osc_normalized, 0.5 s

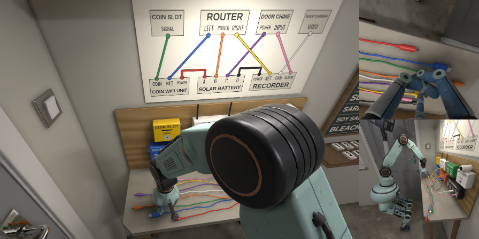R 405 204 780, 1 1 -100, 27 96 1, 72, tips 0 29 101, -13 -8 120, -75 47 143. Base. Head -8 34. Camera 68 198 1429, 82 -11 -56, -13 -99 0

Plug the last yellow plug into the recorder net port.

[-0.017, 0.003, 0.167, 0.000, 0.000, 0.000, 0.00, 0.000, 0.000, 0.000, 0.000, 0.000, 0.000, 0.000, 0.000, 0.000, 0.000, 0.000, 0.000, 0.000, 0.000]
